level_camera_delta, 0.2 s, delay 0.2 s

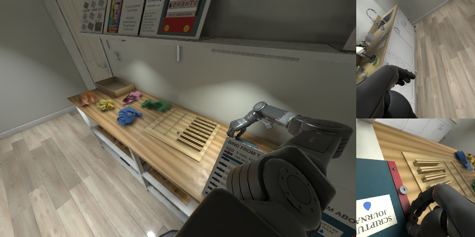R 353 559 510, 0 100 0, -100 0 -7, 14, tips 15 33 124, 24 61 125, 6 63 125, -10 40 66, -22 39 59. L -474 279 -138, 0 100 0, 96 0 -29, 96, tips 15 12 123, 21 -106 124, 4 -106 125, -13 -107 122, -28 -104 102. Base. Head -43 39. Camera 624, 0 62 78, 100 0 0

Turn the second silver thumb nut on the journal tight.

R500500498500562500486t501512497i499494498m500493497r500500496l501501496 L501500499500500500500 B500500500 E501500
